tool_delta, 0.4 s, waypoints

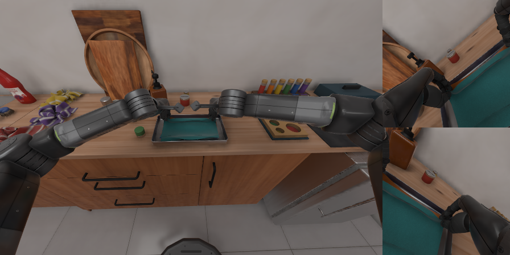R 97 360 454, 0 97 24, -2 -24 97, 0, tips 15 39 125, 25 49 125, 8 53 126, -10 43 56, -22 42 51. L -114 361 449, 1 97 24, -7 24 -97, 0, tips 16 -43 122, 24 -55 125, 6 -54 123, -10 -43 56, -22 -42 51. Base. Head 0 36. Camera 415, 0 68 73, 100 0 0

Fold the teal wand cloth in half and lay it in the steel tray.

R500505504507500500500t503526489i495489495m497487493r500500500l501499501 L500496504493500500500t502484493i497510496m500506498r500500500l501501501 B500500500 E501500
